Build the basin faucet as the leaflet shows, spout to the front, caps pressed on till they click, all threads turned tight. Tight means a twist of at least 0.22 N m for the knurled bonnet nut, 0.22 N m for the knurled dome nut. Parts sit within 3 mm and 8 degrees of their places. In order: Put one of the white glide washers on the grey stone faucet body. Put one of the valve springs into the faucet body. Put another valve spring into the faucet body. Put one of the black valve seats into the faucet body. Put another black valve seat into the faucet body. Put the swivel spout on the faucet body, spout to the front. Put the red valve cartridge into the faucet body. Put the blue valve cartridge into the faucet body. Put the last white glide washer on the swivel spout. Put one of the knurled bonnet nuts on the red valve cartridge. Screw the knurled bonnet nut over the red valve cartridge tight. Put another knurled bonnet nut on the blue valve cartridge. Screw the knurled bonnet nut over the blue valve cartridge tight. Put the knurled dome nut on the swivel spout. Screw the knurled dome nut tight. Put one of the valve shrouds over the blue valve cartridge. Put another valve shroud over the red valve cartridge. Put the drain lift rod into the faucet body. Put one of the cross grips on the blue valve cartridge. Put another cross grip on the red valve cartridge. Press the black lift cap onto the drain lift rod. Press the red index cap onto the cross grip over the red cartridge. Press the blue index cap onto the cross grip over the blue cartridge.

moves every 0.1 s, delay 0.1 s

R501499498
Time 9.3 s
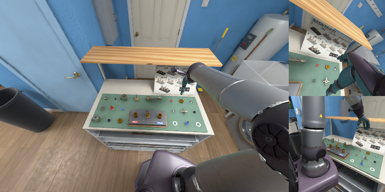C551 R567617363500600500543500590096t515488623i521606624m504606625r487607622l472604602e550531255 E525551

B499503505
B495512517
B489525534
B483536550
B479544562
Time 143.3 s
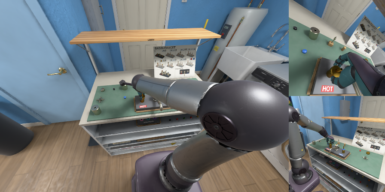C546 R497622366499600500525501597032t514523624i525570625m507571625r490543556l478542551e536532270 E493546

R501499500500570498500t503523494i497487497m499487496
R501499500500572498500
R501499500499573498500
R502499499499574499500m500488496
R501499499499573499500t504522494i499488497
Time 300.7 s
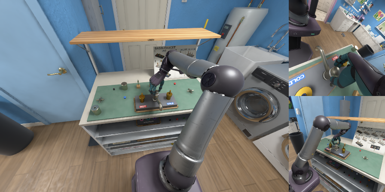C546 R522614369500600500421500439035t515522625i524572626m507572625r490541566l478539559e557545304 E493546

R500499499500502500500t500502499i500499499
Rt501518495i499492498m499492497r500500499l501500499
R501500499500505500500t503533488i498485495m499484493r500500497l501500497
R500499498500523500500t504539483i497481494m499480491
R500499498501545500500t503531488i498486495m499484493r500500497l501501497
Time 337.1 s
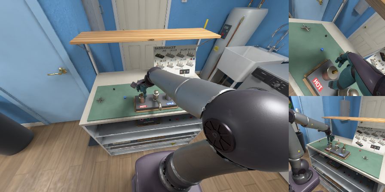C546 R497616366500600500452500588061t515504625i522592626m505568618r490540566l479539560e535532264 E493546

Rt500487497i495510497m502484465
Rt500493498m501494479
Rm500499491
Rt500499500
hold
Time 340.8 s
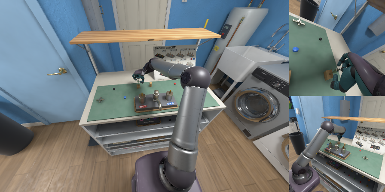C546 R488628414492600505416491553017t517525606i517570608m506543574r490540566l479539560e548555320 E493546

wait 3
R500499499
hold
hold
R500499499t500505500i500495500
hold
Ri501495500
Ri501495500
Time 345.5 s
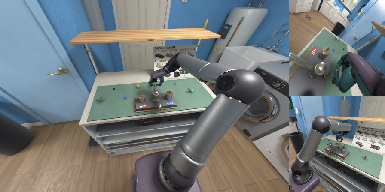C546 R520613381490600502401490504001t517534606i519556608m506544565r490542558l478541552e565545298 E493546

R501502499
R500502499500501500500
R500503499500505500500
R500503499500510500500
R501502499500514500500
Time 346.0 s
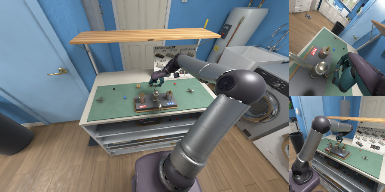C546 R520614381490600502401490507001t517534606i519556608m506544565r490542558l478541552e565545298 E493546

R501502499500514500500
R501501499500510500500
hold
R500499499501502500500
hold
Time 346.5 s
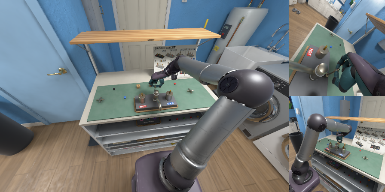C546 R520615381491600503403490521001t517534606i519556608m506544565r490542558l478541552e563542293 E493546

hold
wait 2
R500504499
R500508499
R500512499
R501512499
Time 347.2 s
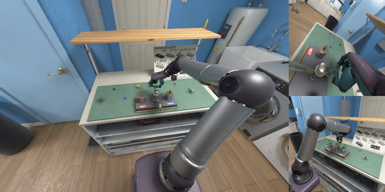C546 R520616381491599504403490521001t517534606i519556608m506544565r490542558l478541552e563542293 E493546

R501510499
R500508499
hold
R500502499
hold
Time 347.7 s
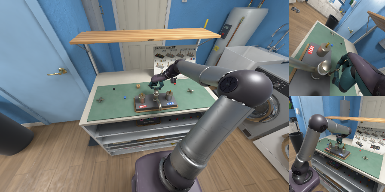C546 R520620381491599504403490521001t517534606i519556608m506544565r490542558l478541552e564543294 E493546

hold
Rt500501500i500497499
Rt500500501i500499500
Rt500498500i500502500
Rt500496500i500504500
Rt499490499i499512499m500500502r500500502l500500502
Rm500499505r500499504l500500503
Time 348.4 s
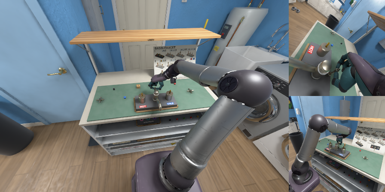C546 R520620381491600504403490521006t517531606i519559609m506544565r490542558l478541552e564543295 E493546

Rt500497500i499506499m500500506r500500504l501498505
Rm500500506r500500504l501498504
Rm500500505r500500502
Rt500501500r500500502l500500502
Rr500500502
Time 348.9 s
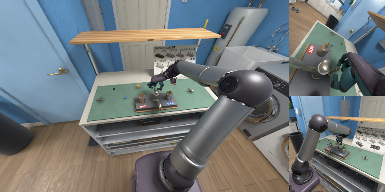C546 R520620381491599504403490521015t517526606i518568608m506544573r490541563l479539558e564543294 E493546

R500499499
R500496499r500499501
R500490499r500499501
R500481499
R500472499
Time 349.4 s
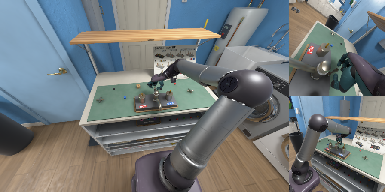C546 R520619381491599504403490521014t517526606i518568608m506544574r490540566l478539559e563543294 E493546

R500469499
R500472499
R501480499
hold
hold
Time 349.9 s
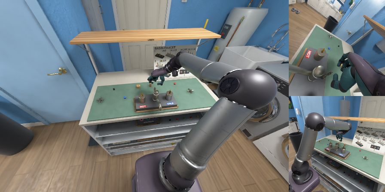C546 R520608381491599504403490521014t517526606i518568608m506544574r490540566l478539559e561541292 E493546

R500498499
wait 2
Rt500499501i499501502m500500501
Rt501494509i499509511m499501512
Rt500481517i501523517m498509532
Rt499470515i503531513m499538546
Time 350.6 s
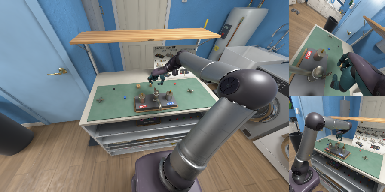C546 R520608381491599504403490521021t518522612i516574616m506543582r490540566l478539559e561541291 E493546

Rt500469507i505525505m501559536
Rt499481501i506511500m502545517
Rt498491499i504505499m502527502
Rm500511499
hold
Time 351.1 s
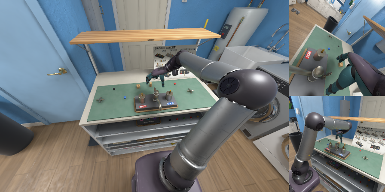C546 R520608381491599504403490521096t516489623i523605624m506602626r490540566l478539559e561541291 E493546

Rm500502500
R502499499t500511501i500490501m500492500
R506496500500501500500t500516501i500488501m500487500
R513492502500503500500t500515501i500487500m500488500
R526490505499505499500t500512500i500488500m500488500
R538490508499507499500t500507500i500488500m500488500
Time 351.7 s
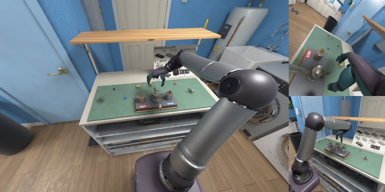C546 R522607382491600504403490522076t515502624i523593625m506595625r490540566l478539559e561541291 E493546

R552493511499509498500t500506500i500494500m500489500
R561496514499511498500t500505500i500495500m500495500
R566499515499512498500t500501500i500499500m501500500
R567503515499512498500t500505500i500496500m500499500r500500498l501500499
R568507515499512498500t500499500i501500500m500500501r501500500l501500500
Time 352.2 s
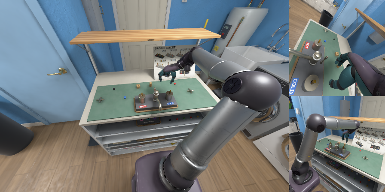C546 R542604387493600503407493535055t515512624i523582625m506582625r490540566l478539559e565542292 E493546

R568511515499512497500t500504500i500498500m500497500r500500499
R567514515499511497500t499500500i501500500m500498500r500500501
R565518514498511498500t500501500i500499500
R564522514498511498500t500499500
R562526514499511498500
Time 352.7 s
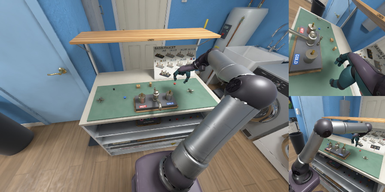C546 R570609393497600502413496550051t515514624i524580625m506580625r490540566l479539559e574549297 E493546

R559531513499511498500
R555535512499510498500
R545538510499508498500i500501500
R534538507500506498500
R521532504500504499500
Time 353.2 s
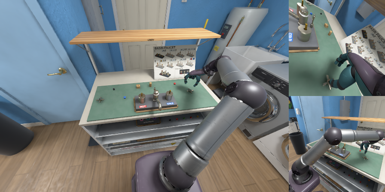C546 R594622398499600500422499562051t515513624i524580625m506580625r490540566l479539559e583559304 E493546

R511524501
R504514500
hold
hold
hold
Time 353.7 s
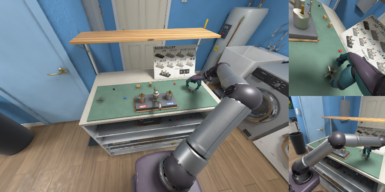C546 R600632400499600500424500565052t515513624i524580625m506580625r490540566l479539559e586564306 E493546

hold
hold
hold
hold
R498499499
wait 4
R498504499
R497510499
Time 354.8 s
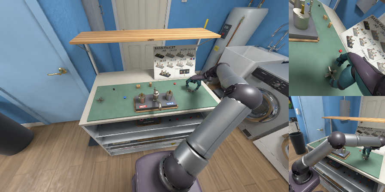C546 R599632400500600500424500565052t515513624i524580625m506580625r490540566l479539559e586564306 E493546

R497516499
R497518499500501500500
R498517499
R499513499
hold
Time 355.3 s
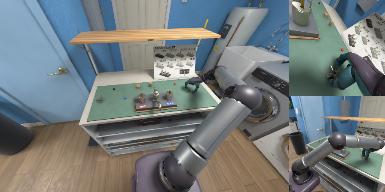C546 R598638400500600500424500565052t515513624i524580625m506580625r490540566l479539559e587565307 E493546

hold
hold
hold
Rt500512500i500488500m500488500
hold
Rt500511500i500488500m500488500
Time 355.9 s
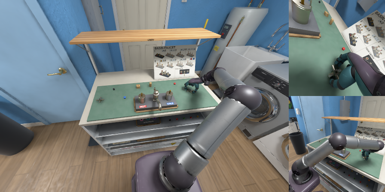C546 R599640400500600500424500565047t515516625i524578625m506577626r490540566l479539559e587565307 E493546

Rt500504500
Rt500501499i500499499m500499499
Rt501506498i499498499m500499498r500500499l500500499
Rt501511497i499496499m500497498r500500497l500500497
Rt501511498m500496499
